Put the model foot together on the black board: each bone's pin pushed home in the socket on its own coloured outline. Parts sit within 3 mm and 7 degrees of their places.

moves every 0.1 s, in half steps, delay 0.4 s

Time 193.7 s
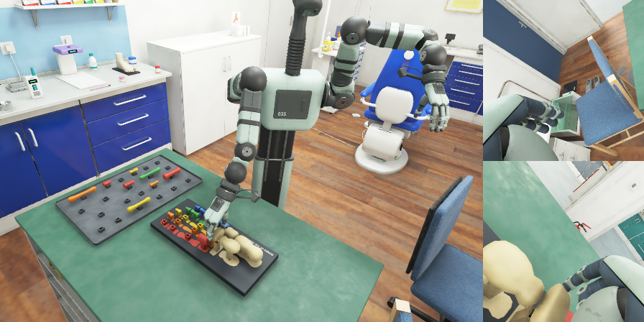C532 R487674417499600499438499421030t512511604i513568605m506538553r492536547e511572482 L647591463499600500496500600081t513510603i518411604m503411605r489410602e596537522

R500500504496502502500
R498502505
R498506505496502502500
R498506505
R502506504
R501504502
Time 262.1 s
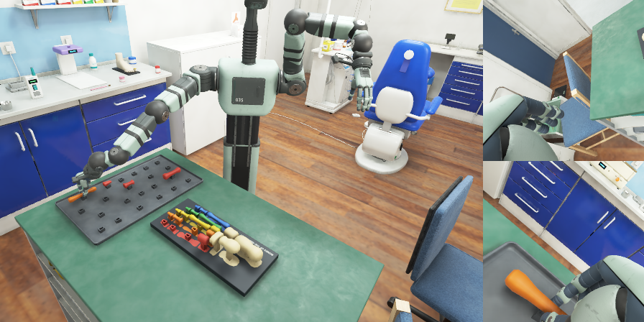C532 R352691479486598484424500565001t513528604i514548606m505537555r492534550e422619519 L602591496499600500497500600081t513510603i518411604m503411605r489410602e552537556

R504480505
R505464502500498500500
R509446501500492500500r500501499
R524432495500482500500
R547428487500472500500
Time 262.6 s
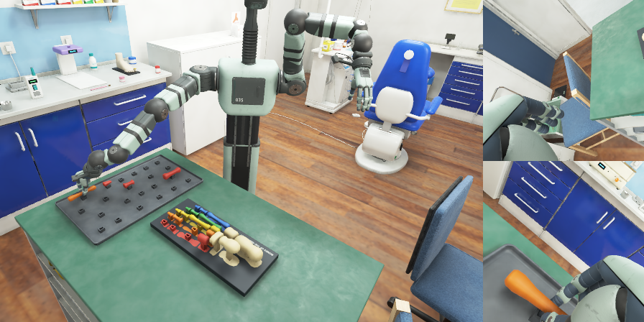C532 R352688479486598484424500564002t513528604i514548606m505538553r492535547e422616519 L602591496499600500497500600081t513510603i518411604m503411605r489410602e552537556

R569434478500466500500
R586452472500464500500
R592470467499464498500
R593482464499464498500
R595490463499464498500
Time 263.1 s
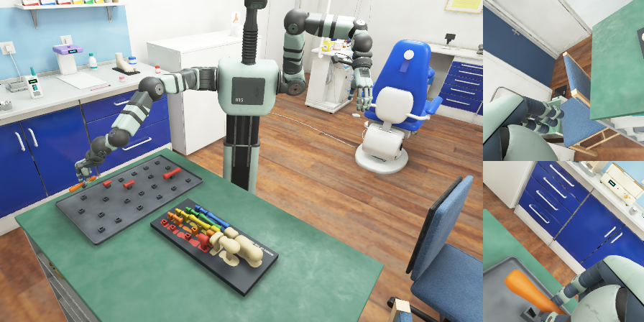C532 R363672475490598481411500546002t513528604i514548606m505538553r492536546e420590520 L602591497499600500497500600081t513510603i518411604m503411605r489410602e552537556

R595496463499464498500
R596498465499464498500
R596498465499462498500
R596498465499462498500
R595498463499464498500
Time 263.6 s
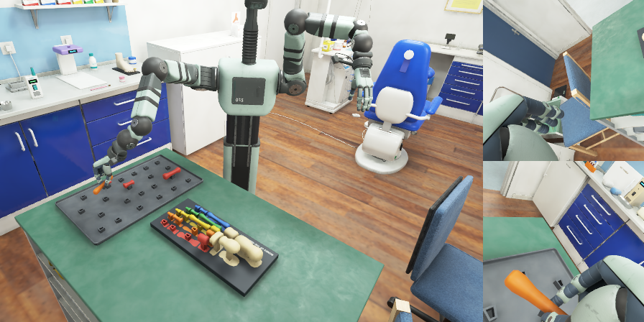C532 R386669466498598479402501517002t513528604i514548606m505538553r492536546e426577521 L602591496499600500497500600081t513510603i518411604m503411605r489410602e552537556

R595498463499464498500t502510497
R595498463499464498500
R595498463499464498500
R593498464499464498500
R593498464499462498500
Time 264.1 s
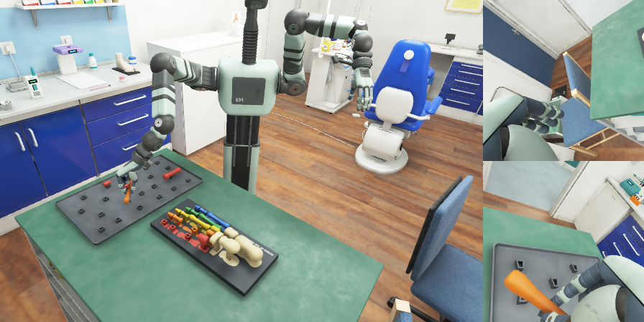C532 R414669454507598479402503480002t513528604i514548606m505538553r492536546e435574519 L602591496499600500497500600081t513510603i518411604m503411605r489410602e552537556

R595498463499462498500
R595498463499464498500
R593498464499464498500
R593500464499464498500
R590504466502464499500
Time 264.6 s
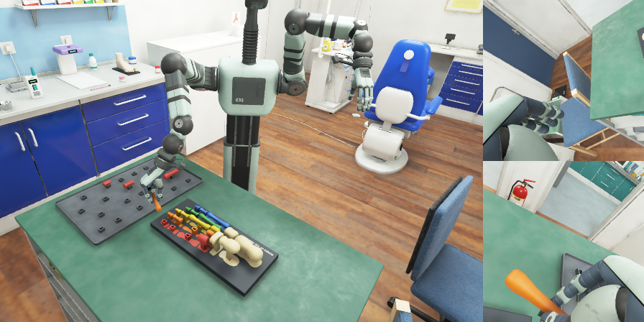C532 R437669445515597482413504451002t513528604i514548606m505538553r492536546e445573516 L602591496499600500497500600081t513510603i518411604m503411605r489410602e552537556

R579514470502468499500
R562530477499472498500
R540540486499478498500
R516540496
R503530501
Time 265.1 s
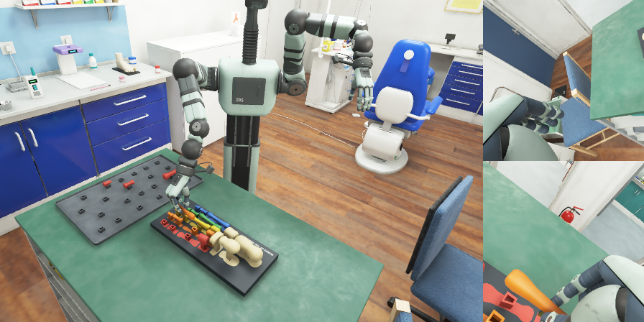C532 R461670435520597489433505426002t513528604i514548606m505538553r492536546e455578513 L603591496499600500497500600081t513510603i518411604m503411605r489410602e552537556

hold
hold
R499498503
R499498503500498500500
hold
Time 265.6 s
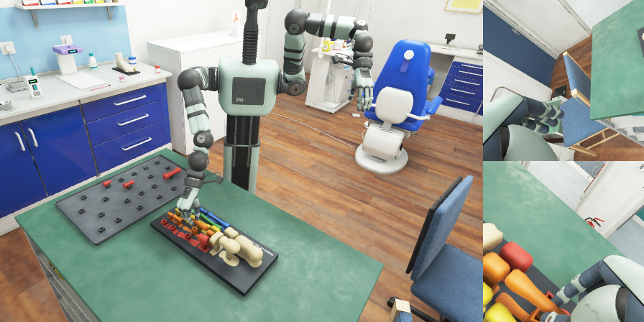C532 R466679433522597491441506419002t513528604i514548606m505538553r492536546e457585510 L602591496499600500497500600081t513510603i518411604m503411605r489410602e552537556

hold
R496500502502504504500
R496504502502504506500
R498508501502502506500
R498508501
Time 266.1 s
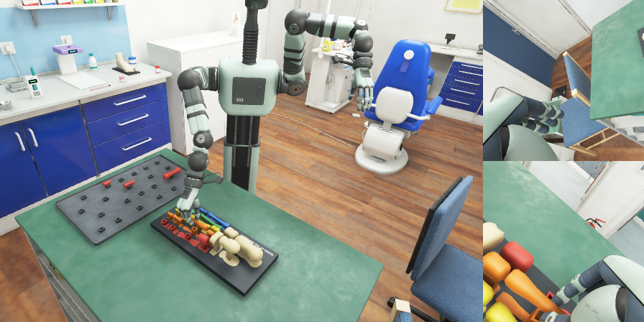C532 R466679433522597491442506419002t513528604i514548606m505538553r492536546e457585510 L603591496499600500497500600081t513510603i518411604m503411605r489410602e552537556

R499508503
R497506503t503510497
R499504503
R499502503
R499504503
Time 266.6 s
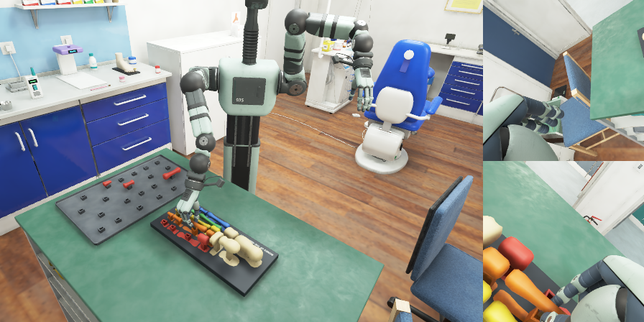C532 R466681433518598493440505420002t513528604i514548606m505538553r492536546e459587510 L603591496499600500497500600081t513510603i518411604m503411605r489410602e552537556

R499504503
hold
hold
R499500503
hold
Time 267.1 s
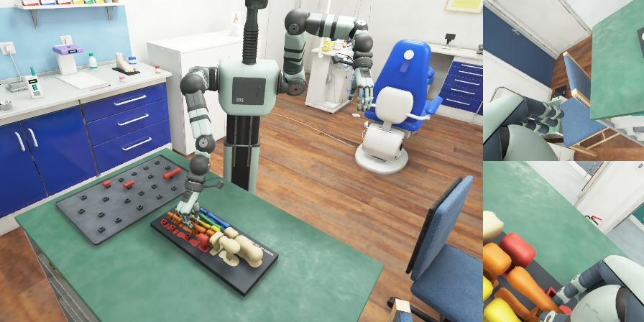C532 R466682433518598492440505420002t514528604i514547606m505538553r492536546e459588510 L603591496499600500497500600081t513510603i518411604m503411605r489410602e552537556

hold
hold
hold
R496500502
hold
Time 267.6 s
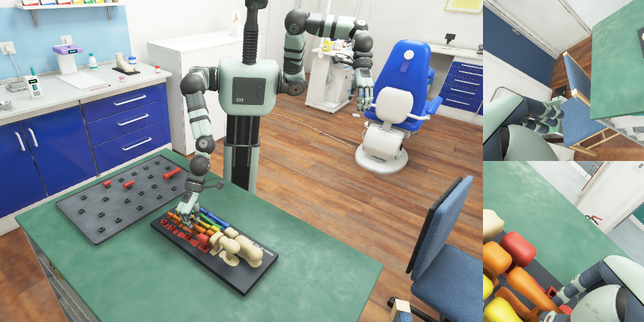C532 R466683433518598492440505420002t514528604i514547606m505538553r492536546e459589509 L603591496499600500497500600081t513510603i518411604m503411605r489410602e552537556

Rt500510497i501491497
hold
hold
R499504503
R499506503
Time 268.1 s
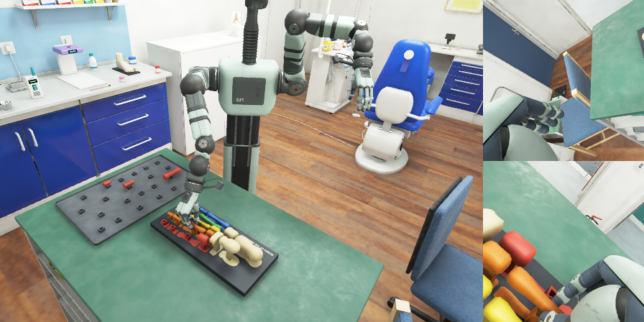C532 R465683433518598493440505420002t514528604i514547606m505538553r492536546e459589509 L603591496499600500497500600081t513510603i518411604m503411605r489410602e552537556

R499508503
R499506503t501508498i501492498
R497504503t500503499i500498499
Rt500499500i500501500
hold
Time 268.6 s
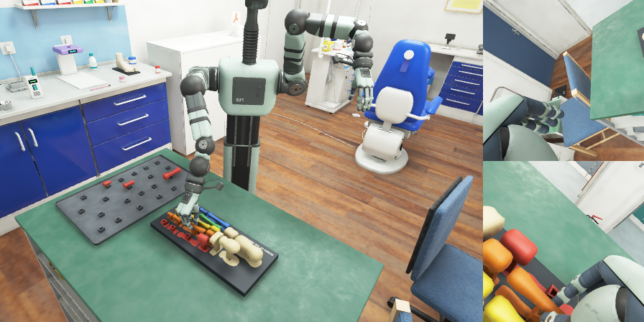C532 R466684433518598492440505420002t513528604i514547606m505538553r492536546e459590509 L603591496499600500497500600081t513510603i518411604m503411605r489410602e552537556

Rt500499500i500501500
Rt500499500i500502500
Rt500497500i499504500
Rt500496500i499507500m500499502r500499503
Ri499505500m500499503r500499504
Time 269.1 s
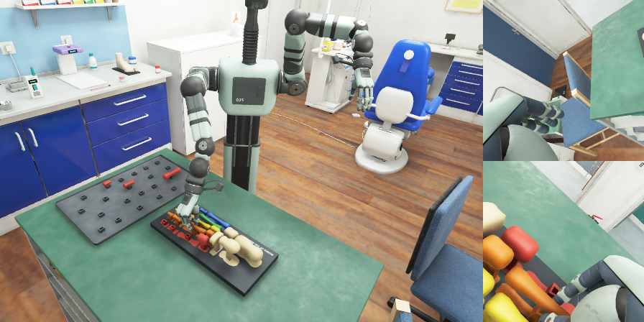C532 R465685433518598493440505420004t513527605i514548606m505538553r492536546e459590509 L603591496499600500497500600081t513510603i518411604m503411605r489410602e552537556

Rm500499506r500499504
Rt500501500m500500504r500499505
Rm500500503r500499504
Rm500500502r500499504
hold
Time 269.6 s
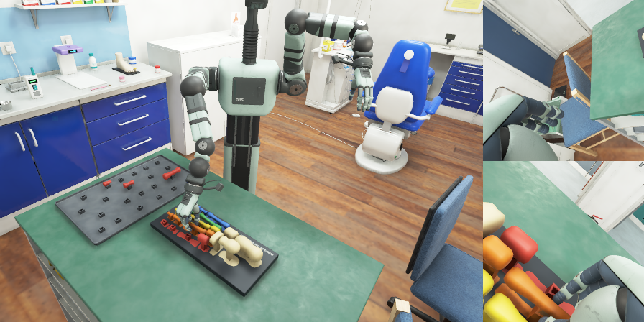C532 R465685433518598492440505420011t513523605i513555606m505537557r492535550e459590509 L603591496499600500497500600081t513510603i518411604m503411605r489410602e552537556

Rm500500502
R499494503m500500502
R499478503
R496460506498502501500t499499500m500500502
R479456522500512500500t499496500i500504499
R461460537501522502500t500495500
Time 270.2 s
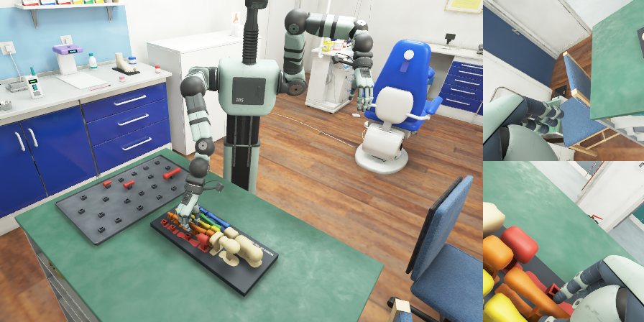C532 R465685433518598492440505420010t513524605i513555606m505537560r492534555e459590509 L603591496499600500497500600081t513510603i518411604m503411605r489410602e552537556

R449476549502530504500
R444490553503536503500t500498500i500502500
R442500554503538503500
R439500553504538505500
R440500555504536505500
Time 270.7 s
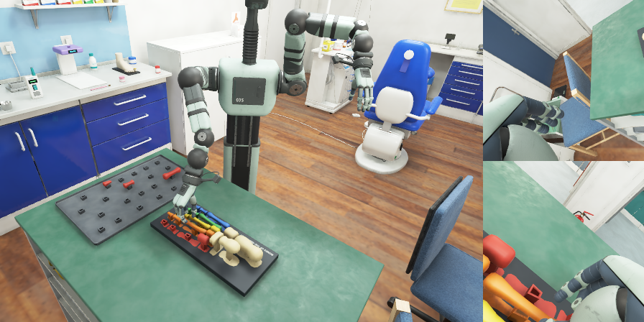C532 R460676438516598490432504427015t513520605i513558605m506536563r492534555e456580512 L603591496499600500497500600081t513510603i518411604m503411605r489410602e552537556

R442498554503536503500
R442498554503538503500
R442498554505538502500
R439500553505536502500
R440500555505536502500e469504504
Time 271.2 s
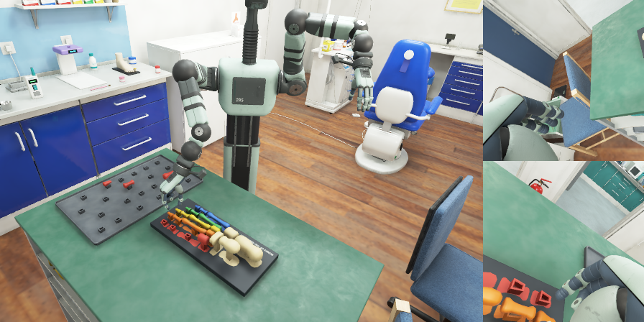C532 R442675453509599488409503458016t513519605i513559605m506536563r492534555e451576514 L603591496499600500497500600081t513510603i518411604m503411605r489410602e552537556

R441498552505536502500
R442498554504538500500
R442498554504538500500
R442500554505536502500
R439500553505536502500
